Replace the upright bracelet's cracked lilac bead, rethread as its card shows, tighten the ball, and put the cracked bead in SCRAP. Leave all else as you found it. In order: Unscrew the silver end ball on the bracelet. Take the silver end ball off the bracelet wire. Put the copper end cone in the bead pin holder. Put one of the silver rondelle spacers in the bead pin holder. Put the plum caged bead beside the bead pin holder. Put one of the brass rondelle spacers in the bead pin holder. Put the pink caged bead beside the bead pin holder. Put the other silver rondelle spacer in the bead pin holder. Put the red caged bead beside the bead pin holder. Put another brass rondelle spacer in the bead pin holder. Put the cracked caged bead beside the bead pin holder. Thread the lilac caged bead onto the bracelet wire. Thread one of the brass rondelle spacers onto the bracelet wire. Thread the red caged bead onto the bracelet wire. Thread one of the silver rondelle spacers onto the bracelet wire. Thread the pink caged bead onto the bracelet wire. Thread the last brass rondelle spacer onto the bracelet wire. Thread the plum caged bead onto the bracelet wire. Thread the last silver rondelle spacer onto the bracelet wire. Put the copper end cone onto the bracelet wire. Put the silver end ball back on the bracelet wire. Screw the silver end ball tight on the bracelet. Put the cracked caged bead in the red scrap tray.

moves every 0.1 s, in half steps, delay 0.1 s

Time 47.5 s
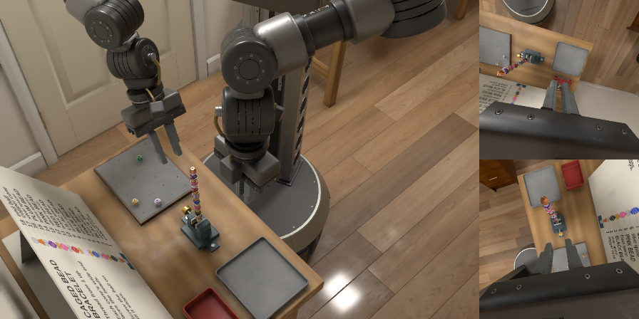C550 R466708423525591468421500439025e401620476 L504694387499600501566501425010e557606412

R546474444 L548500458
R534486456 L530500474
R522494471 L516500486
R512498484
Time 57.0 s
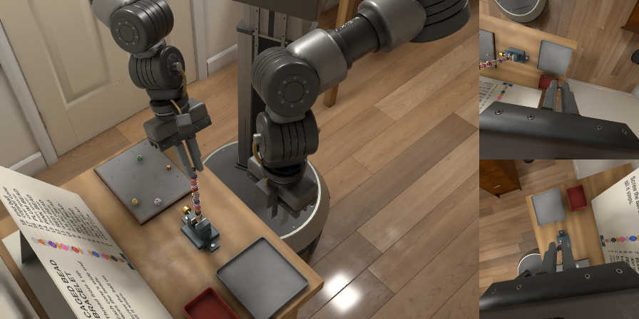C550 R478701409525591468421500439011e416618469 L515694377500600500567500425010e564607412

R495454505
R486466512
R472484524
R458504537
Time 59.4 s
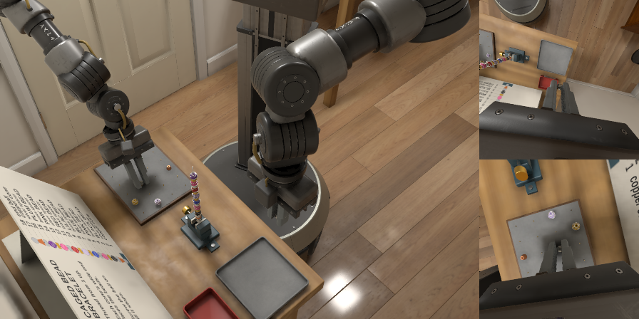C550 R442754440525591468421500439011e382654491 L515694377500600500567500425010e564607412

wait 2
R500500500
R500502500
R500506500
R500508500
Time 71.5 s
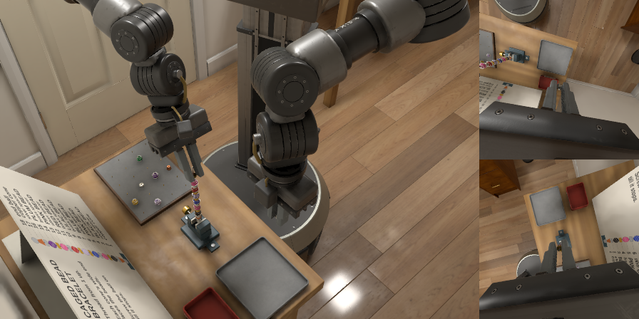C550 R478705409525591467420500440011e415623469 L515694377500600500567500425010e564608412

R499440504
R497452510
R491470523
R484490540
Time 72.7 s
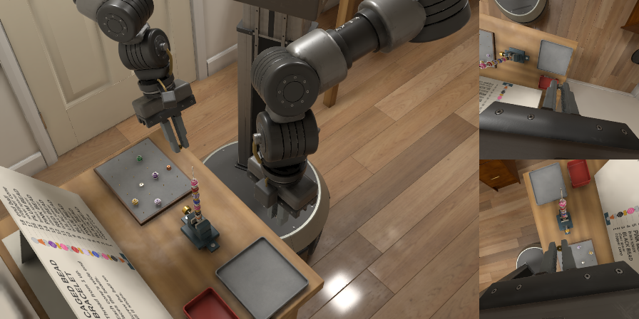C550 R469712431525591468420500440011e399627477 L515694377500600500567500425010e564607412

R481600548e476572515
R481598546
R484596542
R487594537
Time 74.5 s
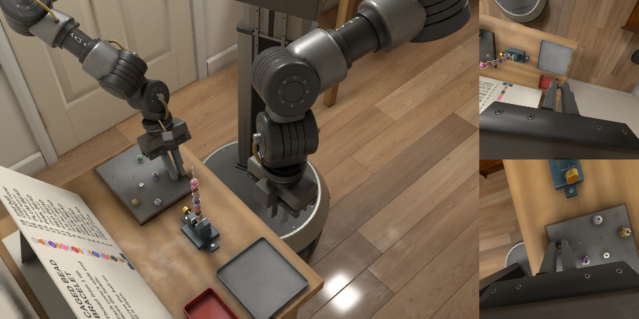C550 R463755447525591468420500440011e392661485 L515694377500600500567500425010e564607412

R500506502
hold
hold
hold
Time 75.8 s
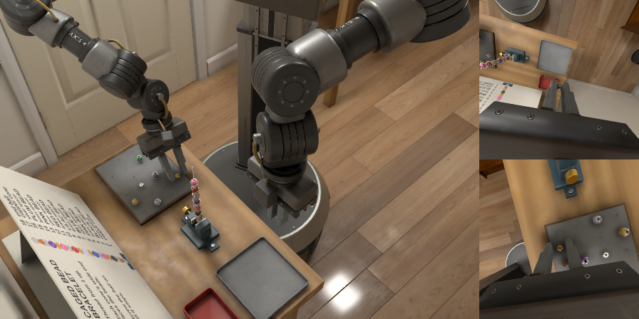C550 R463753447525591467420500440025e392659484 L515694377500600500567500425010e564607412

R511430465e509444479
R515426452e520442475
R519422440e526436471
R520418432e532430470
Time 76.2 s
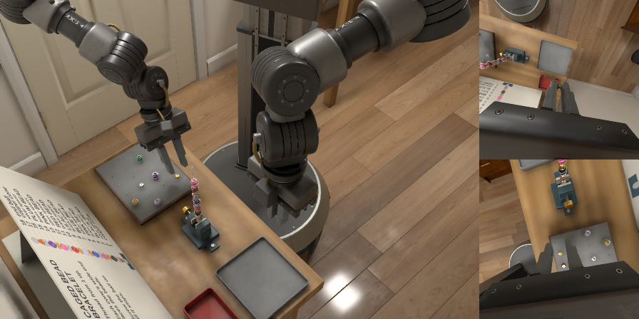C550 R465739440525591467420500439025e394648480 L515694377500600500567500425010e564607412

R522414428
R522418428
R524428431
R527444435
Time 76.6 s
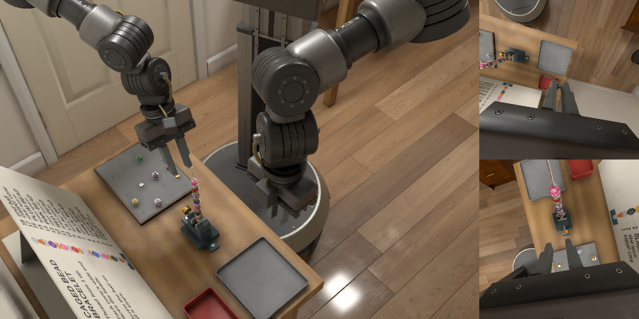C550 R468724427525591468420500439025e401634475 L515694377500600500567500425010e564607412

R533462438
R534476446
R528490460
R518498474
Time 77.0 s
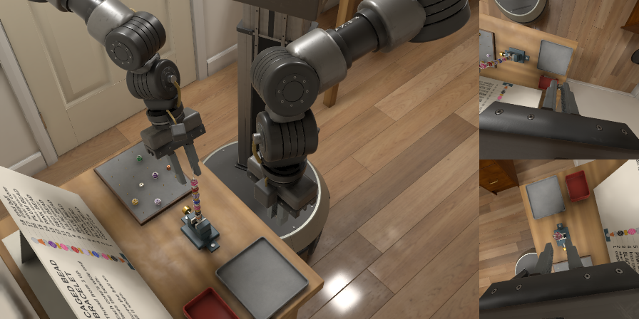C550 R475713413525591468420500439025e411629470 L515694377500600500567500425010e564607412

R508500487
R503500496
hold
hold
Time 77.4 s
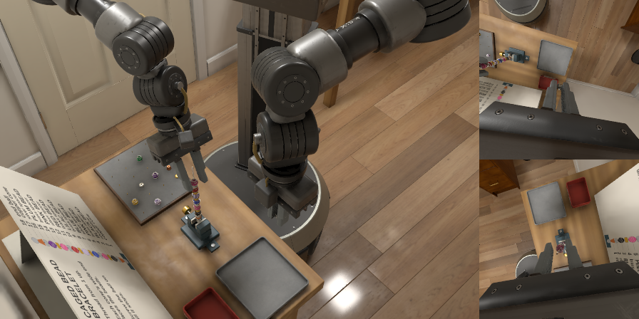C550 R478713409525591468420500439025e415629468 L515694377500600500567500425010e564607412

hold
R500500500500500500484
hold
hold
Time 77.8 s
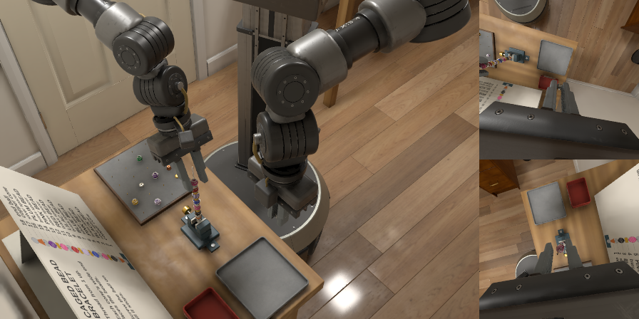C550 R478713409525591468420500439025e415629468 L515694377500600500567500425010e564607412

hold
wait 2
R500496502
R500490502
R500476502
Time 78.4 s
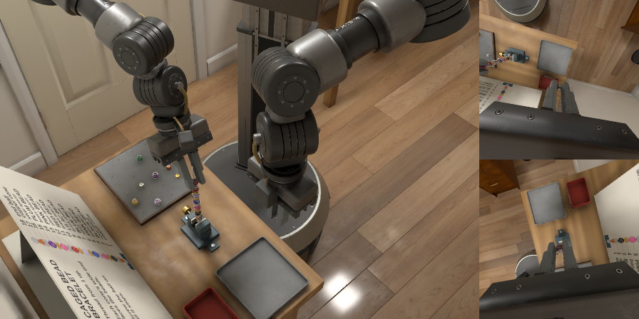C550 R478713409525591468420500439015e415629468 L515694377500600500567500425010e564607412

R500458502
R500440500
R500428500
R500428502
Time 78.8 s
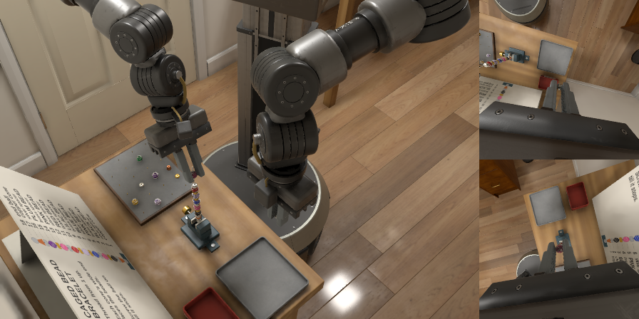C550 R478705409525591467420500440015e414624469 L515694377500600500567500425010e564607412

R499438504
R491460509
R479478517
R464500529
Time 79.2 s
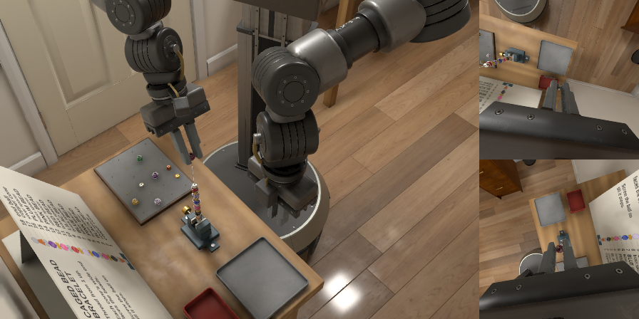C550 R477692410524591467420500440015e414616471 L516694377500600500567501425010e564607412

R450520539
R443542545
R445564543e444536524
R452582540e448548523
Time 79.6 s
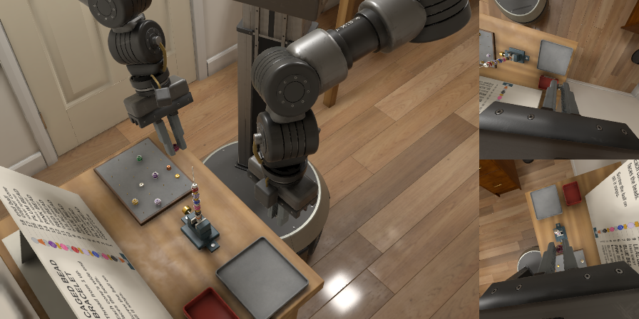C550 R470694416524591467420500440015e403618475 L516694377500600500567501425010e564607412

R457596536e455562520
R461602533e459568520
R461604533
R461604533
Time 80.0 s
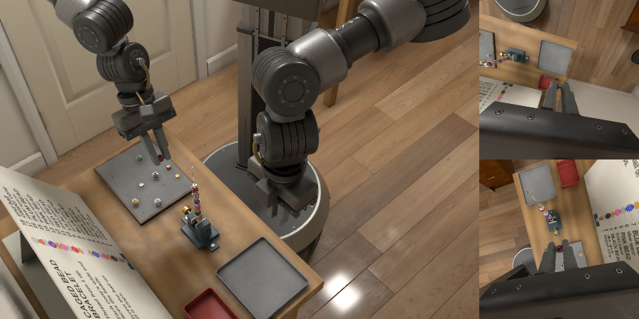C550 R459714424525591468420500439015e394630480 L515694377500600500567500425010e564607412

R459604533
R464602529
R470600526
R477592519
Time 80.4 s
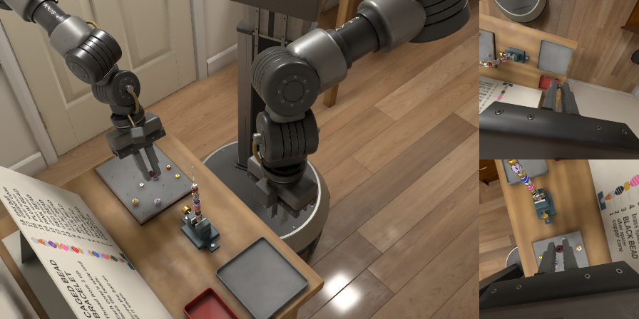C550 R451736431525591468420500439015e387645485 L515694377500600500567500425010e564607412

R484574512
R491554507
R497532504
R500516502
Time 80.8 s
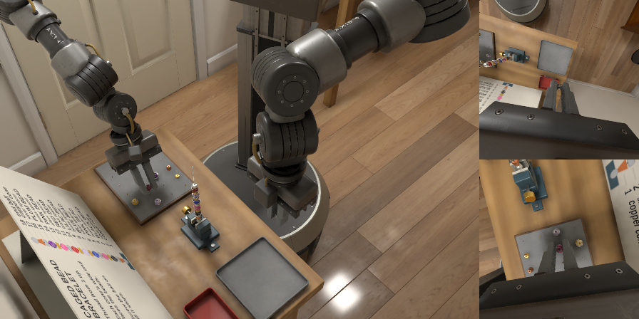C550 R447752434525591468420500439015e386657488 L515694377500600500567500425010e564607412

hold
hold
hold
R500502500
hold
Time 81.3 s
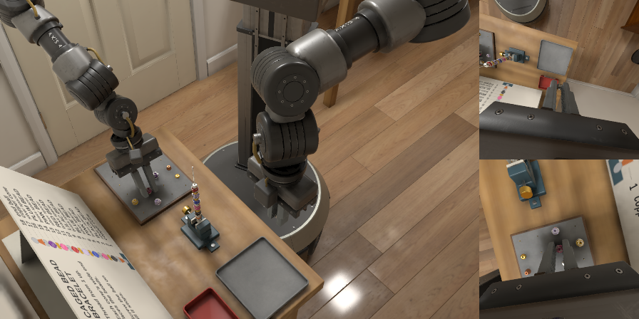C550 R447754434525591468420500439015e387658488 L515694377500600500567500425010e564607412

R502506500
R502506500
R500508500e502498498
R500506500
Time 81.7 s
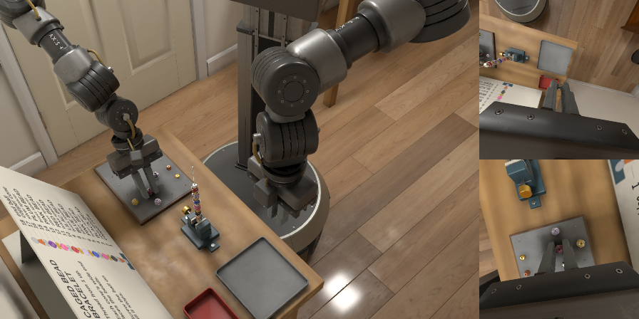C550 R447755434525591468420500440015e387659488 L515694377500600500567500425010e564607412

R500504500
hold
hold
R500500500500500500510
hold
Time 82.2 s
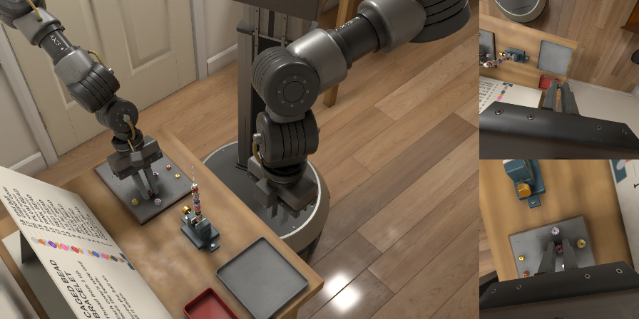C550 R447756434525591468420500439015e388659488 L515694377500600500567500425010e564607412

hold
hold
R500498500
R500490500
R500478500
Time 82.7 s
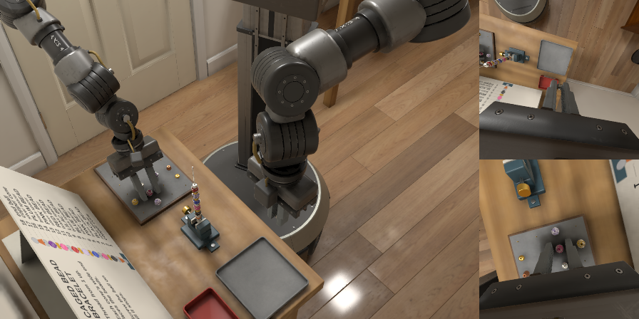C550 R447756434525591468420500439025e388659488 L515694377500600500567500425010e564607412

R504460499
R511444493
R522434485
R533432478
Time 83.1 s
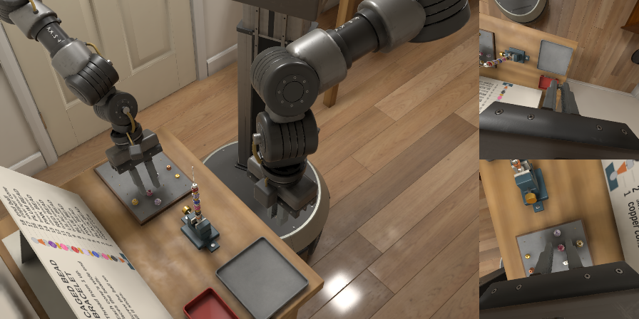C550 R448749433525591467420500440025e387654487 L515694377500600500567500425010e564607412

R544428472
R553426465
R558420460
R560420458
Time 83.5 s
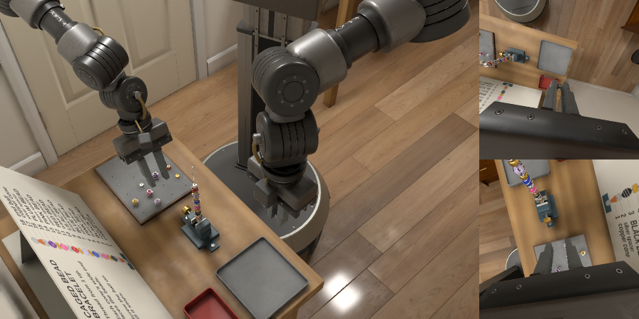C550 R457734428525591467420500439025e392645481 L515694377500600500567500425010e564607412

R561428456e556446461 Le502500500
R559438454
R555452451
R549468452
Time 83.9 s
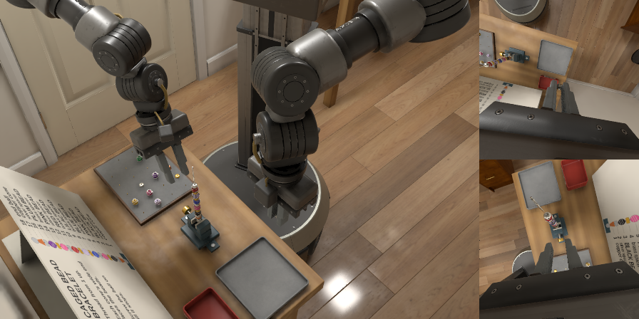C550 R469719418525591468420500439025e404634473 L515694377500600500567500425010e564607412

R536484459
R525492469
R512498484
hold
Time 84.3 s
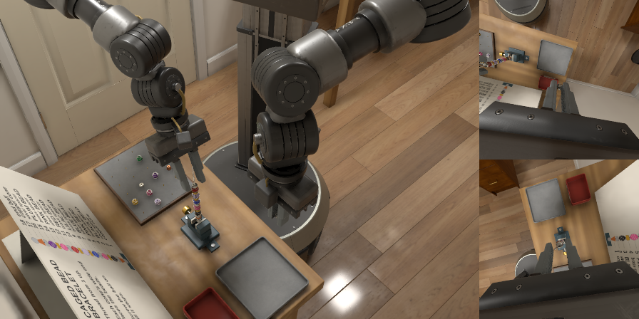C550 R477714410525591468420500439025e414632469 L516694377500600500567500425010e564607412

R500500500
R500500500
hold
hold
hold
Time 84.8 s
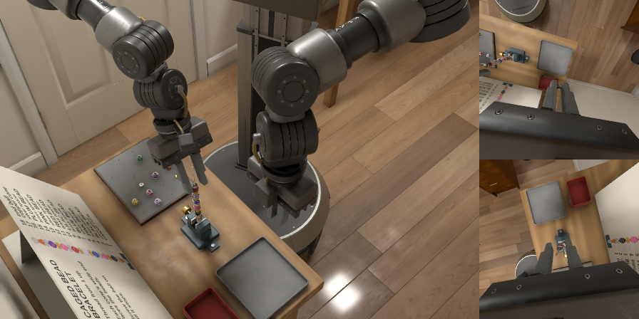C550 R478714409525591468420500439025e415632468 L515694377500600500567500425010e564607412

R500500502500500500483
hold
hold
hold
hold
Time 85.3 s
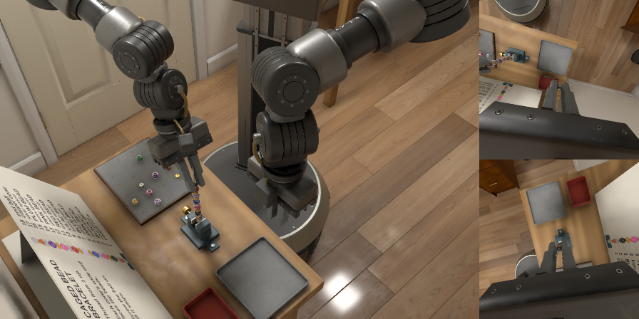C550 R478714409525591468420500439012e415632468 L515694377500600500567500425010e564607412

hold
R500496500500500500496
R500490500500500500504
R500476500
R500460500
R500440500
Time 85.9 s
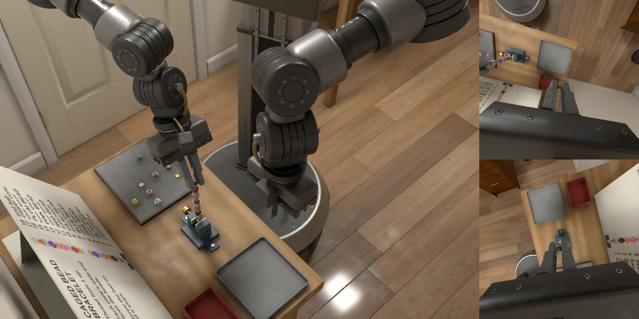C550 R478712409525591468420500439011e415631468 L515694377500600500567500425010e564607412

R500426500
R500422502
R500432502
R495452507
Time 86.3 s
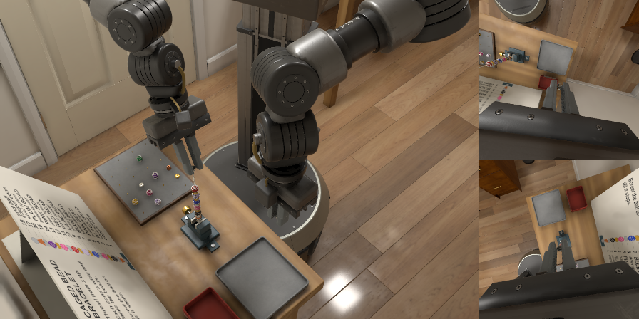C550 R478698409525591467420500440011e414621470 L515694377500600500567500425010e564607412

R487472518
R477492533
R465512548
R458536555
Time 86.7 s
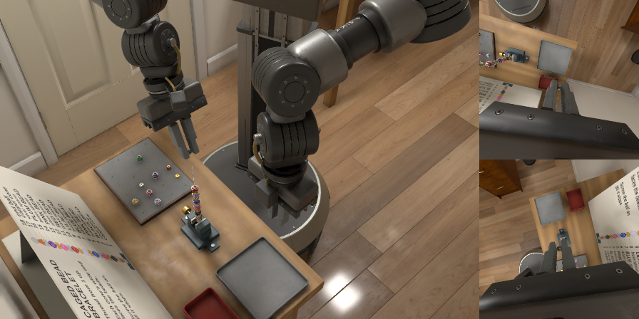C550 R475692413524591467420500440011e411617472 L516694377500600500567501425010e564607412

R458558557e444530524
R462578551
R467592546
R472602542
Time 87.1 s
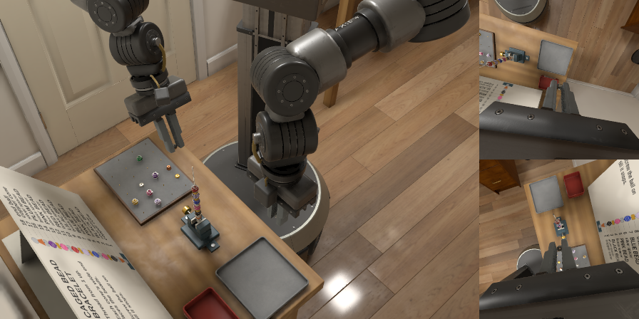C550 R467702424525591467420500440011e399623477 L515694378500600500567500425010e564607412

R472606540
R470604540
R470604540
R472602539e472574528
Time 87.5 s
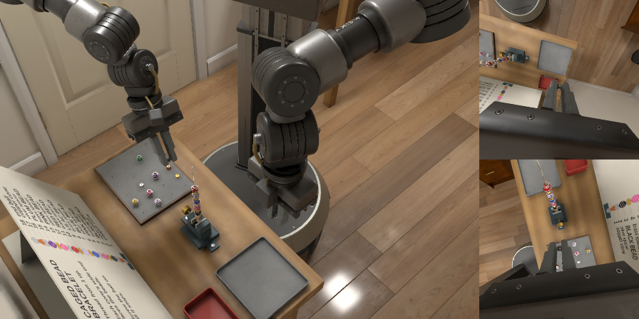C550 R461724432525591468420500439011e392639480 L515694377500600500567501425010e564607412

R475602533e480572527
R482594526e486566524
R487582518e493556519
R492560511e498544514
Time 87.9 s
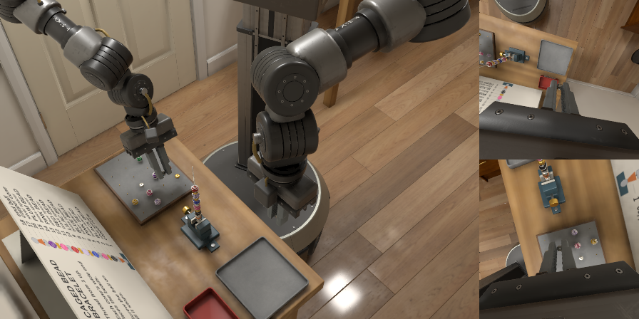C550 R456745439525591468420500439011e388654486 L515694377500600500567500425010e564607412

R497538504e501528508
R500520502
hold
hold
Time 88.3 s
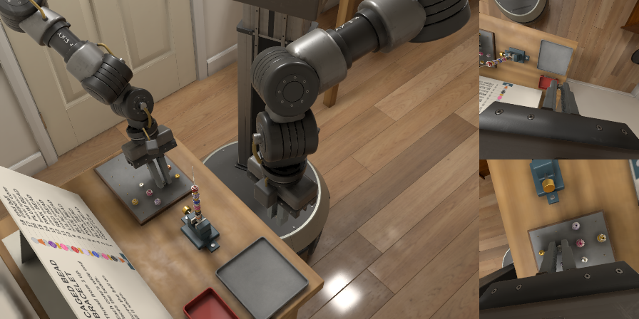C550 R455754440525591468420500439011e389660488 L515694377500600500567500425010e564607412

hold
R500500500
R500502500
R500506500
R500508500
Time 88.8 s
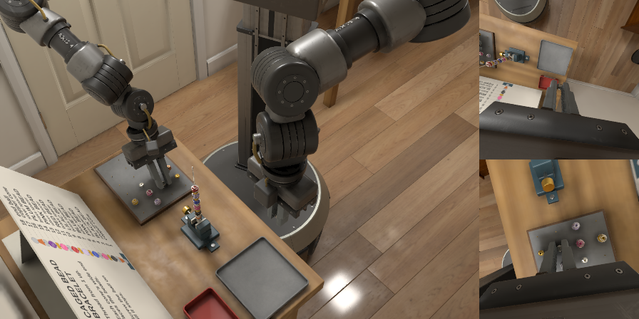C550 R455755440525591468420500439011e389661488 L515694377500600500567500425010e564607412

R500506500
R500506500
hold
hold
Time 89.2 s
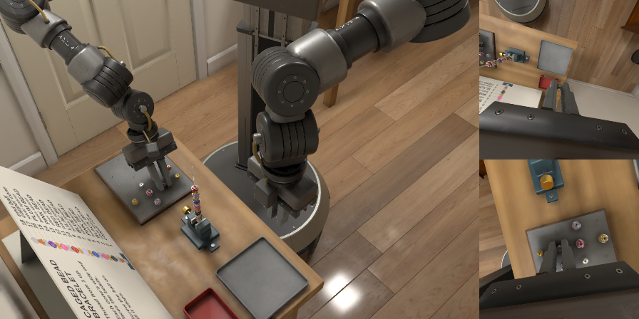C550 R455756440525591468420500439011e389662488 L515694377500600500567500425010e564607412

hold
R500500500500500500514
hold
hold
hold
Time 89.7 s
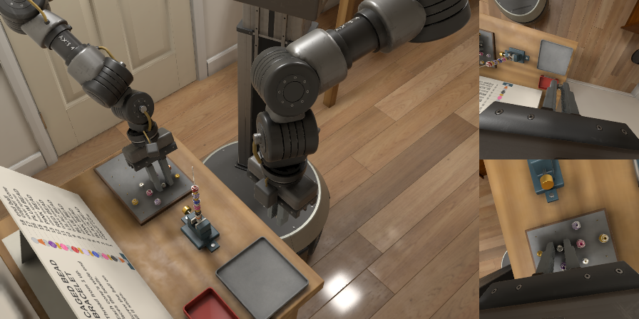C550 R455756440525591468420500439025e389662488 L515694377500600500567500425010e564607412

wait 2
R500494500
R500486500
R502468498
R507448493
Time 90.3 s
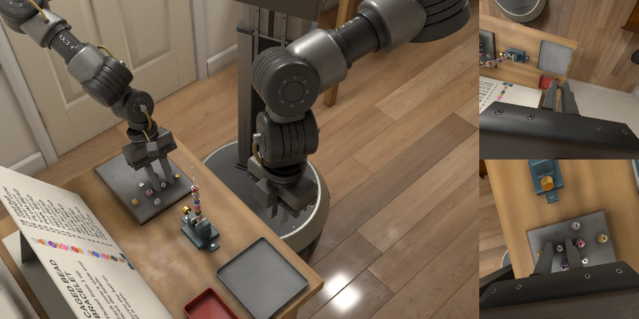C550 R455755440525591468420500439025e389661488 L515694377500600500567500425010e564607412

R515434482
R522430471
R532428456500500500500
R540426445
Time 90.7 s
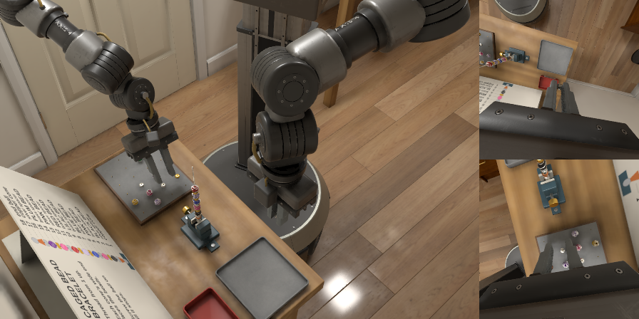C550 R458743437525591467420500439025e390653484 L515694377500600500567500425010e564607412

R545422440
R545420436
R547430436e556448461
R550444434e562456462
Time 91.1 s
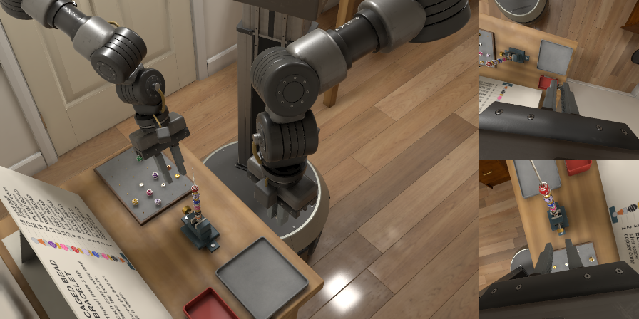C550 R466727425525591468420500439025e399642476 L515694377500600500567500425010e564607412

R547462440
R540478447
R528490461
R515496478
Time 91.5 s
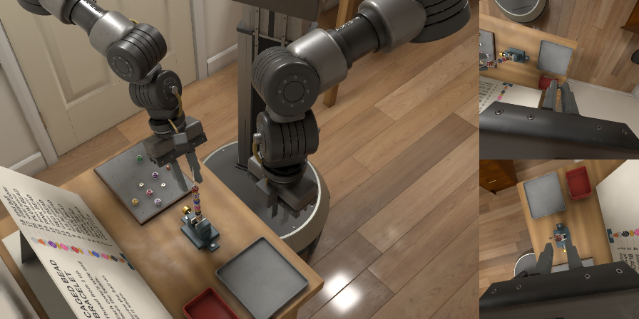C550 R476718412525591468420500439025e411636469 L516694377500600500567500425010e564607412

R505498491
hold
hold
hold
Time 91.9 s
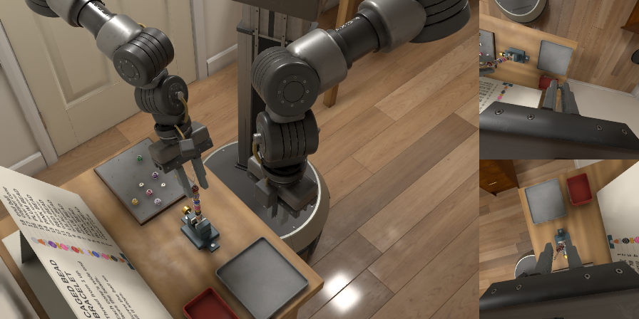C550 R478718409525591468420500439025e415636468 L515694377500600500567500425010e564607412

hold
R500500500500500500484
hold
hold
hold
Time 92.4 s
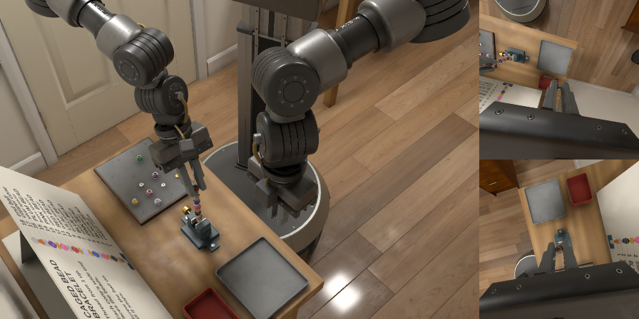C550 R478718409525591468420500439015e415636468 L515694377500600500567500425010e564607412

R500496500
R500490500
R500476500
R500460502
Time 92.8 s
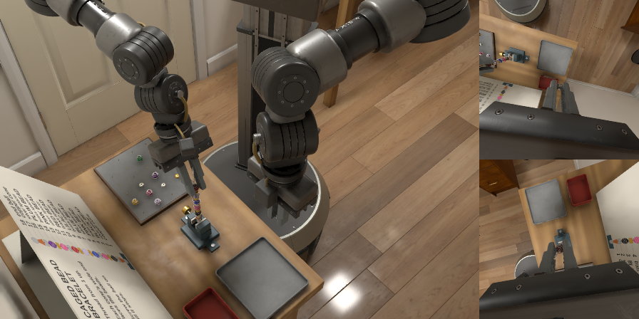C550 R478717409525591468420500439015e415635468 L515694377500600500567500425010e564607412

R500440502
R500422500
R500418500
R502422500
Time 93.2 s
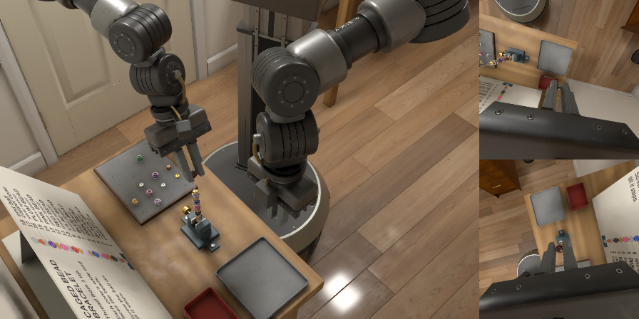C550 R478704409525591467420500440015e414628469 L515694377500600500567500425010e564607412

R495438503
R485454506
R468480512
R449504517
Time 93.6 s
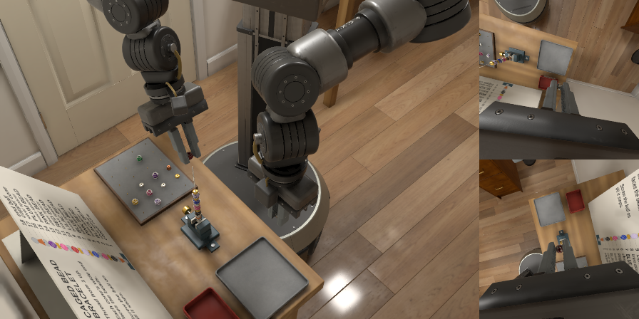C550 R476692410525591467420500439015e413619471 L516694377500600500567501425010e564607412

R438530522
R434552523
R440572522
R451590519
